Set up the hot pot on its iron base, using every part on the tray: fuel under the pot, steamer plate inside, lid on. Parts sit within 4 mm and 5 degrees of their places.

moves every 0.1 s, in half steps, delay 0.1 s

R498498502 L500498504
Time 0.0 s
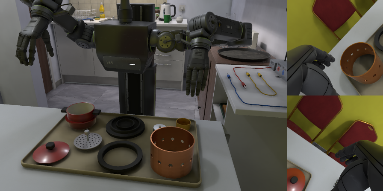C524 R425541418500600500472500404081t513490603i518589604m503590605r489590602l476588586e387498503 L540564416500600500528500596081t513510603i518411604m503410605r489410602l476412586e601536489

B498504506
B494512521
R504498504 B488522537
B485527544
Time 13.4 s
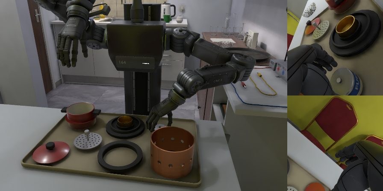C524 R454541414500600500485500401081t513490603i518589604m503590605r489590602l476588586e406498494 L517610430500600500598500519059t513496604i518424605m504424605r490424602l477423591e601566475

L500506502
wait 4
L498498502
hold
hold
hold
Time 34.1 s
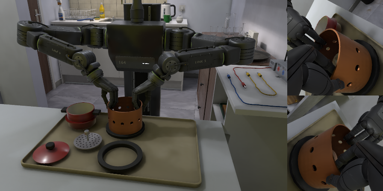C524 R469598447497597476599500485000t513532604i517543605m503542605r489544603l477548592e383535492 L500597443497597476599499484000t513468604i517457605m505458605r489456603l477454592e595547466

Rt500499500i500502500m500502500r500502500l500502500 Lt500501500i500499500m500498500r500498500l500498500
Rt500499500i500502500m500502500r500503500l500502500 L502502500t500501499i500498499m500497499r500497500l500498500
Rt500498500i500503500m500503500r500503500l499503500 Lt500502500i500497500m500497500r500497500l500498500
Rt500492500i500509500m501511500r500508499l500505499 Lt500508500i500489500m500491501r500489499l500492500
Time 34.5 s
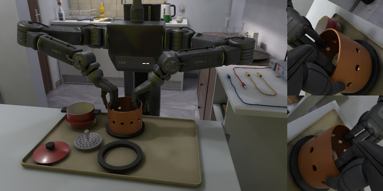C524 R469598447497597476599499485002t512530604i517545605m503544605r489547603l478550592e383535492 L500598443497597476599499484003t513470604i518455605m505455604r488453603l477452592e595547466

Rt500489500i500513500m500513500r500512499l500510499 Lt500510500i500486500m499487501r501485500l500491500
Rt500492500m500512500l500509500 L499498504t500508500i500489500r501489499
R499482504 L499482504r501495499l500493500
R500462502 L500462502
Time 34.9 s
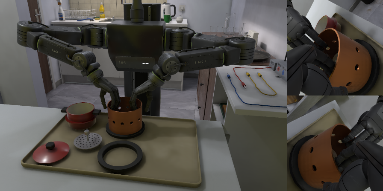C524 R469598447497597476599499485024t512521604i518557605m503557605r489558602l477559592e383536492 L500598443497597476599500484024t513479604i518442605m504443605r489440603l477443592e595547466

R500440500 L500440498m499499500r500501500
R501430494502500500500 L499428494
R498438469506500501500 L498438469506500501500
R499454439510500499500 L499454439510500499500
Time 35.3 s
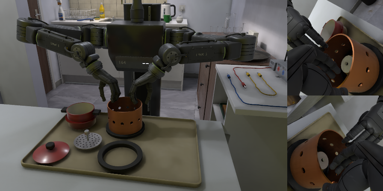C524 R469587446496597477599500485026t512520604i518558605m503559605r489559602l477560592e383531493 L500586441497597477599500484026t513480604i518441605m503442605r489441602l477439592e595543466

R497480409514500498500e539506455 L497482409514500498500
R498504391517500496500 L498504391516500498500
R497522384517500496500 L497522384516500498500
R497536384517500496500 L499534385516498498500e432522457
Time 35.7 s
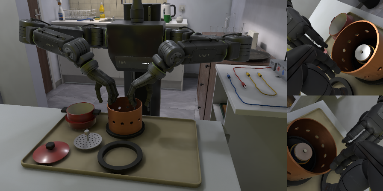C524 R469585428498599487599500485026t512520604i518558605m503559605r489559602l477560592e391535484 L499585423498599487599500484026t513480604i518441605m503442605r489441602l477439592e587545460

R496548390516502498500 L498548389514498498500e426528457
R497560394514502498500 L497558394514498498500e417534459
R498570407512502500500 L497570409512500498500e415538463
R497578423510500499500 L499578423510500498500
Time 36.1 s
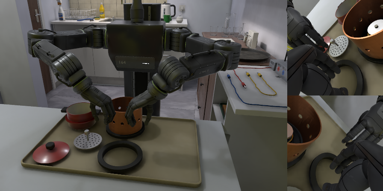C524 R468593411499600496599500485026t512520604i518558605m503559605r489559602l477560592e401541476 L499593407498600496599501485026t513480604i518441605m503442605r489441602l477439592e577548455

R497572449 L500574447
R498560471502500500500 L500562470
R499540490 L499538490
L500518500
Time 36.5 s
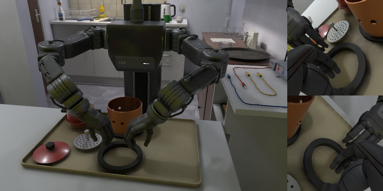C524 R468606402500600501599500485026t512520604i518558605m503559605r489559602l477560592e413552469 L499606397499600500599501485026t513480604i518441605m503442605r489441602l477439592e566556451

R500506502 L500504502500500498500
hold
L500500502
hold
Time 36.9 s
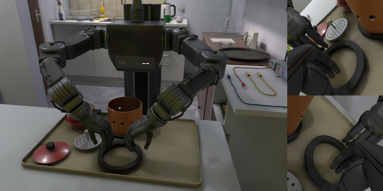C524 R468607402500600500599500485026t512520604i518558605m503559605r489559602l477560592e413553469 L499607397500600501599500485026t513480604i518441605m503442605r489441602l477439592e565556451

Rt500499500i500502500m500501500r500501500l500502500 L500500502t500501500i500499500m500499500r500499500
R499516504 L500518502498500500500
R499538504 L499540504
R499552504 L499552504
R500548502e514524498 L500548502
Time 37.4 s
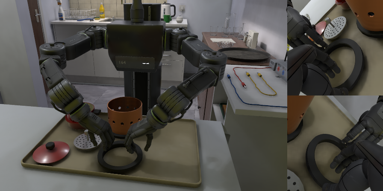C524 R468611402500600500599500485028t512519604i518560605m503560605r489560602l477562592e414556469 L499611397500600500599500484028t513481604i518441605m503441605r489440602l477439592e564559451

R500532502 L500532502
hold
hold
hold
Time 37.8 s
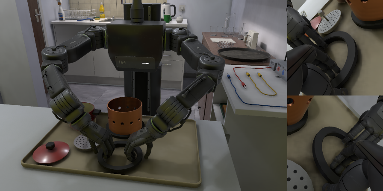C524 R468617402500600500599500485028t512519604i518560605m503560605r489560602l477562592e415557469 L499617397500600500599500485028t513481604i518441605m503441605r489440602l477439592e563561451

Rt500501500m500498500r500499500l500499500 Lt500498500i500502500m500502500r500502500l500501500
Rt500505500i500497500m500495500r500495500l500496500 Lt500495500i500505500m500505500r500506500l500505500
Rm500495500
Ri500497500m500495500r500495500l499496500 Lt500495500i500505500m500505500r500506500l500505500
Rt500503500i500497500m500495500r500495500l499495500 Lt500496500i500505500m500505500r500506500l500505500
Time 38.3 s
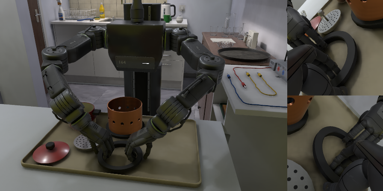C524 R468617402500600500599500485022t512523604i518558605m503556605r489557602l477559592e415557469 L499617397500600500599500485021t513478604i518444605m503444605r489445602l477442592e563561451

Rt500503500i500497500m500495500r500495500l500495500 Lt500496500i500505500m500505500r500501500l500505500
Ri500497501m500495500r501500500l500494500 Lt500501500i500505500m500505500l500505500
Rt500499500i500497500l500494500 Li500501500m500505500l499500500
Ri500496500m500500499l500499500 Lt501486496i500507498m500503499r501504499l500501500
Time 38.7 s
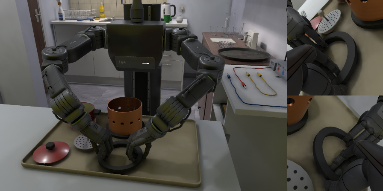C524 R468616402500600500599500485015t512525605i518554605m503551606r489554602l477554592e415557469 L499617397500600500599500484014t513476605i518449606m503450606r489446603l477448592e563561451

Ri500494500 Lt503470488i499515494m501507496r501505498l500503499
Lt506459476i499523488m501511493r501507497
Rt501513497i500495498m500495499r500499500l500499500 Lt506459475i499523488m501512493l500504499
Rt503529488i499487493m501490496r500497499 Li499524488m500513494r500506498
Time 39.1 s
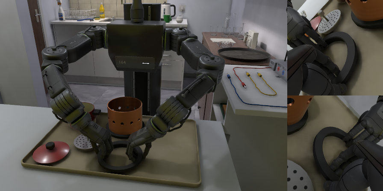C524 R468616402500600500599500485015t512524604i518551606m503552605r490555602l477552592e415557469 L499617397500600500599500484010t513473604i517450605m504451605r490448602l478448592e563561451

Rt506540477i499479489m501486494r500495498l500497499 Lt505460476
R501498504i499478489r500494498l501496499 L500498502
R501486504m500486493 L500486502
R501468504r500495499l500499500 L500468502
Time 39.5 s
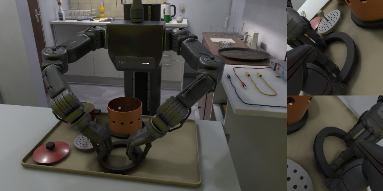C524 R468617402500600500599500485010t513528604i517551605m504550605r490553602l477549591e415557469 L499617397500600500599500484010t513473604i518450605m501451605r489448602l478450591e564561451

R500440502t505537477m500486493l500499500 L500440502
R499418504 L499416504e507458497
R499398504 L499396504e507446497
R499386504e498442500 L499386504e504442499
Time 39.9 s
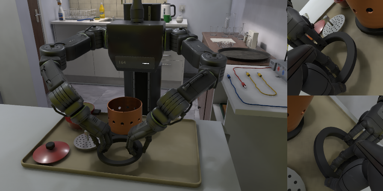C524 R468606402500600500599500485010t513528604i518551605m503550605r490553602l477548591e413551470 L499606397500600500599500484010t513473604i518450605m501451605r489448602l477451591e565554451

R500390512e494444501 L500390512
R500400524e482444511 L500400524
R500418555e458452522 L500418555
R502432585e438456535 L500432585
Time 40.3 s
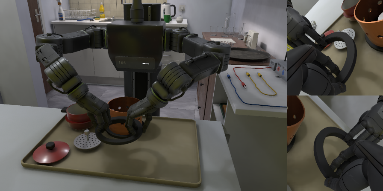C524 R468590403499600500599500485010t513528604i518551605m503550605r490553602l477547591e411543471 L499590399500600500599500484010t513473604i518450605m501451605r489448602l477451591e567547451

R502450609502502498500m502485493r501494498e424462549 L502450609
R502464624e423466555 L502462622
R501480628e429474556 L501478628
R503490630e435480557 L501490628
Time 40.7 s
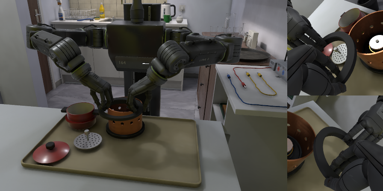C524 R468580422500600500599500484009t514528604i518551605m507550605r490553602l477547591e395534481 L499580418500600499599500484010t513473604i518451605m501451605r489448602l477451591e582541457

R502506622e446490551 L502506622t505459475m503513493
R502518609e455498544 L502518609
R502528581e469504530 L502528581
R500534553 L500534553
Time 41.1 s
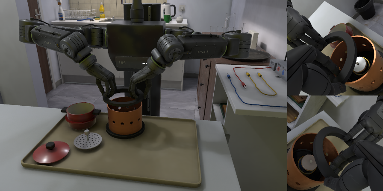C524 R469580441500600500599500484009t514528604i518551605m508550605r490553602l477547591e388532488 L500580436500600499599500484010t513473604i518451605m503451605r489448602l477451591e589541462

R500528528 L500528526
Rt503537477i498479490m497485492 L500516512
hold
hold
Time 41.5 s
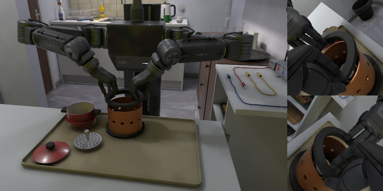C524 R469585447500600501599500484009t514528604i519551605m509550605r491553602l477547591e385534491 L500586442500600500599500484010t513473604i518450605m504451605r489448602l477451591e591542463

Ri497480491m495484491
hold
R500504502498500502500 L500502502498498502500
R500510502494500501500 L500510502494498501500
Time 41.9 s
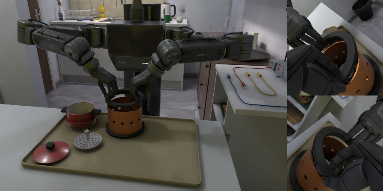C524 R469585447500600501599500484010t515528604i522551605m509549605r491553602l477547591e385534491 L500586443500600500599500484010t513473604i518450605m504451605r489448602l477451591e591542463

R499518504 L500518502
R499522504 L500522502
R500522502 L500522502498500500500
R500518502 L500518502
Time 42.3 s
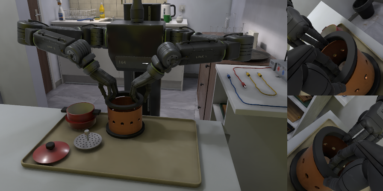C524 R469588447500600498599500484009t515528604i522550605m509549605r491553602l477547591e384534491 L500588443499600497599500485010t513473604i518450605m504451605r489448602l477451591e592543464

R502512502 L500510502
Rm496483491 L500504502m500512494r501507497
hold
hold
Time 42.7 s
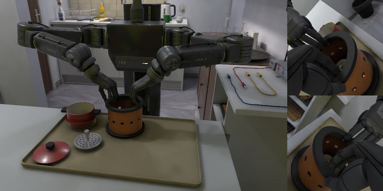C524 R469591447500600498599500484010t515527604i522550605m505549605r491552602l477547591e385536490 L500591443500600497599500485010t513473604i518450605m503451605r490448602l477451591e592545463

R500498502t502535481i495482492m500488494 Lt503464481i499520491m501511495r500506498
R500500502t500516495i497493498m501495498r500498499 L502500502t501484494i499509497m501505498r500502499
Rt500501500i499501500m502500500r500501500 Lt500501500i501500500m501500500r500499500
Rt499500500i498502500m502501500r500502500l500501500 Li502499500m500499500l500499500
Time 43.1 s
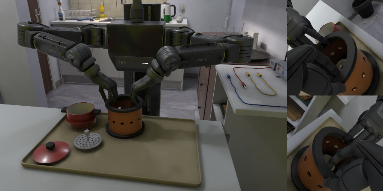C524 R469591447500600498599500484011t515526604i523550605m502549605r490552602l477547591e385536490 L500591443500600497599500485011t512473604i516450606m504450606r489447602l477451591e592545463

Rt500499500i501502500m501502500r500502500l500503500 L500500502t500502500i501499500m499498500r500498500l500497500
Rt500499499i501502499m501502499r500503500l500504500 Lt500501500i500498500r500498500l500496500
Rt500496500i501504500m500505500r500505500l500506500 Lt500504499i500496499m500496499r500495500l500494500
Rt499493500i500508500m500508500r500507500l499510501 Lt500507499i500492499m500492499r500493500l500491500
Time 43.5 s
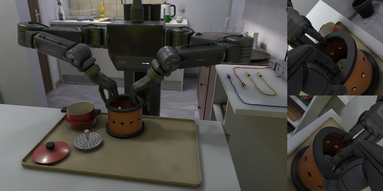C524 R469591447500600498599500484015t515524604i523553605m504552605r490555602l477550591e385536490 L500591443500600497599500485016t513476604i518448606m503448606r490445602l478449591e592545463

R500496502t498495500i498507500r500504500l500509501 L500496502t500505500i500494500r500495500
R500478502i497503500r499501500l500507500 L500478502m500496500r500499500l499495501
R497458504498498500500t498500500i496500500 L497458504t500500501
R481454503500492500500 L480450509500494502500
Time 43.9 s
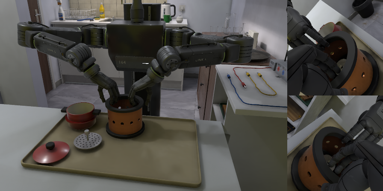C524 R469591447500600498599500484028t514519604i521560605m504559605r490560602l477560592e385536490 L500591443500600497599500485028t512482604i518441605m503441605r490439602l477440591e592545463

R463464505500486498500e483498522 L457454518500486502500t500499500l500499500
R432482506503476496500i499500500e473514530 L421466527501476504500
R410494507501468496500 L394476535501468504500
R394506506503462496500 L376486542501464506500e407456456
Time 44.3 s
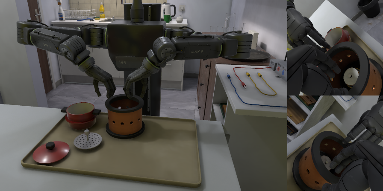C524 R461584448501600498600499494028t512519604i518559605m504559605r489560602l477561591e380536496 L491582445499600497600501495027t512481604i518441606m503441605r490441602l477439592e585539459

R388514508503460496500 L370494547501462506500
R388520508503458494500 L370506547501460506500
R392524508503460494500e482524526 L372518548501460508500
R398532507503462496500e487516520 L380534543501462508500
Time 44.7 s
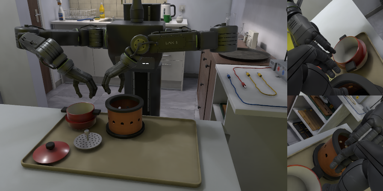C524 R442586449505600500598495518028t512519604i518559605m504559605r489559602l477561591e375543503 L468582453497600498598503518027t512481604i518441606m503441605r490441602l477438592e564532452

R410536507502466498500e495504509 L393548539501468508500
R436534507502476500500e500498500 L423556529499476506500
R463528505502486500500e503494496 L455556520499486504500
R486516502 L482538510
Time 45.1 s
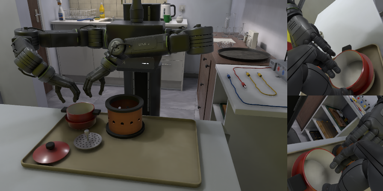C524 R427592450507600502593493535028t512519604i518559605m504559605r489559602l477561591e374543505 L451590459494600497593506535027t512481604i518441606m503441605r490441602l477438592e547537449

hold
R502500502500498502500
R502500502
hold
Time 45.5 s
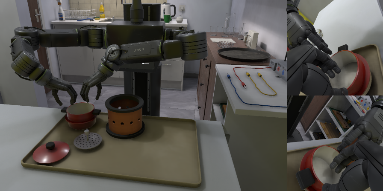C524 R426594450507600503593493537028t512519604i518559605m504559605r489559602l477561591e374542504 L449594459494600497593507537027t512481604i518441606m503441605r490441602l477438592e546538448

hold
hold
R504498501 L504500501
hold
R504498501 L504500501
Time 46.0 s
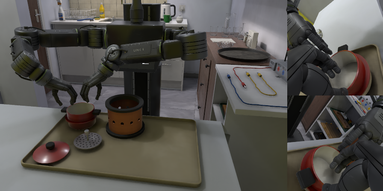C524 R426594450506600503592493537028t512519604i518559605m504559605r489559602l477561591e374542504 L449594459493600497593507537027t512481604i518441606m503441605r490441602l477438592e546539448

L504498501
R504498503
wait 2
R502516502500502500500 L502518502
R502536502 L499536504
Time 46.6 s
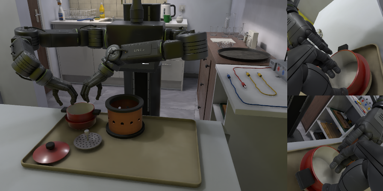C524 R426594450506600503592493537028t512519604i518559605m504559605r489559602l477561591e374542504 L450594459493600497593507537027t512481604i518441606m503441605r490441602l477438592e546539448

R502550502 L499550504
R502550502 L500550502
R502544502 L502544502
R502532502 L504532503
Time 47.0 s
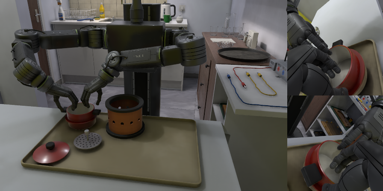C524 R426601450506600503593493537028t512519604i518559605m504559605r489559602l477561591e374546504 L449601459494600497593507537027t512481604i518441606m503441605r490441602l477438592e545544448

R502518502 L504520503500498500500
hold
hold
hold
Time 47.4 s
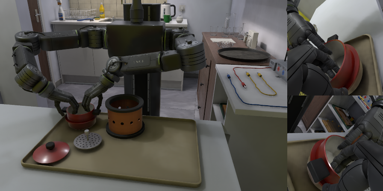C524 R426606450506600503593493537028t512519604i518559605m504559605r489559602l477561591e374547503 L449606459494600497593507537027t512481604i518441606m503441605r490441602l477438592e545547448

hold
Rt500505500i500496500m499495500r500496500l500495500 Lt500495500i500506500m500505500r500506500l500505500
hold
Ri500496500m500495500r500496500l500495500 Li500506500m500505500r500506500l500505500
Rt500504500i500496500m500495500r500496500l500495500 Lt500496500i500506500m500505500r500506500l500505500
Rt500504500i500496500m500495500r500496500l500496500 Lt500496500i500506500m500505500r500506500l500505500
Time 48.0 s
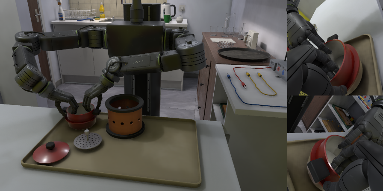C524 R426606450506600503593493537018t513524604i518555605m503554605r489555602l477556591e374547503 L449606459494600497593507537017t513476604i518447606m503446605r490447602l477443592e545547448

Ri500496500m500495500r500496500l500495500 Lt500496500i500506500m500505500r500506500l500506500
Rt500504500i500496500m500495500r500495500l500496500 Lt500496500i500507499m500505500r500506500l500506500
Rt500504500i500496500m500495500r500495500 Lt500496500i500507500m500505500r500506500l500503500
Rt500504500i500496500m500495500r500495500l500501500 Lt500496500m500505500l500500499
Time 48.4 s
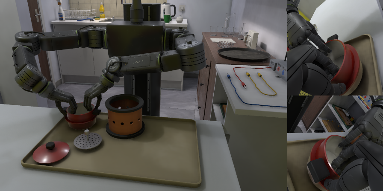C524 R426606450506600503593493537009t513528604i518550605m503548605r489550602l477552592e374547503 L449606459494600497593507537006t513471604i518454606m503452605r490454603l477449592e545547448

Rt500504500i500495500m500494500r500495500 Lt500495500i499500500m500505500r500501499
Rt500505500i500495500r500495500 Lt501492497i499505498m500502499r500503499l500502500
Rt499500500i500495500r500497500 Lt503476488i498514493m501505496r501505498l500501500
Rt501508497i499497498m500497498 Lt505464477i498523488m501508494r501507497l500502500
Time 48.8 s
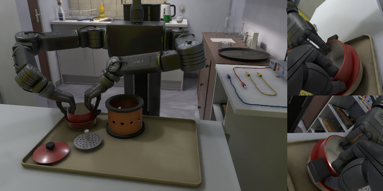C524 R426606450506600503593493537001t513531605i518546605m503543606r489546602l477553592e374547503 L449606459494600497593507537001t513469605i517455606m503457605r489455603l477449592e545547448

R502500500t503525488i499489494m501493495r501495498l500499500 Lt506462474i497524486m501509494r501508496l500503499
Rt506538476i498482489m501489493r501493497l500498500 Li496524486
Rt507540473i499480489m501488493r501492496 Lt505463475m499508496
R502488502l500497499 L502490500i497524486
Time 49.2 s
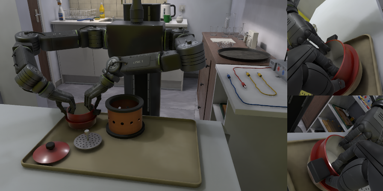C524 R426606450506600503593493537000t513533604i518544604m504542605r489545603l477553592e374547503 L449606459494600497593507537000t514467603i518457605m506458603r489456603l477450592e545547448

R502472502t506538474l500497499 L502472500r502508496e502476500
R502448502 L502448500e502456502
R504422503 L502422502
R504398503e501452504 L502400502
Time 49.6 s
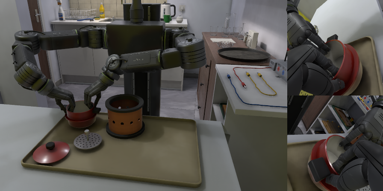C524 R426602450506600503593493537000t513533604i517543604m504542605r489545602l477552591e374546504 L449602459494600497593507537000t513467604i518457605m502458604r489456602l477450591e545544448

R504382501e507420505 L502382502
R510374499e518392503 L508374501
R523374497e531382498 L520374499
R546388493e540394490 L545388495m502506497l499502500
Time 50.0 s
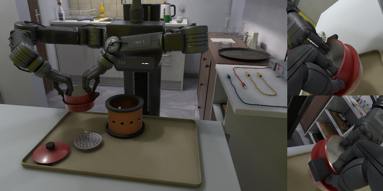C524 R426584450506600502593493537000t513533604i517543604m504542605r489545602l477552591e375534505 L450584459494600497593507537000t513468604i518457605m502459604r489457602l477451591e547532450

R577408487e549420473 L577408487
R604434481e553446457 L602434481
R621458477e555470445 L619458477
R627478476e554490439 L627478476t505462475l499503499
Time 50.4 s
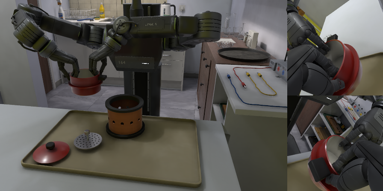C524 R440566447506600503593494537000t513533604i517543604m504542605r489545602l477552591e385517498 L463566456493600497593507537000t513468604i518457605m503458604r490457602l477451592e565524455

R629496477t505538474i499482490r502492496 L629496477
R622512480e556514434 L623510478
R612526482e554524437 L612526480
R587536487e540536447 L587536485
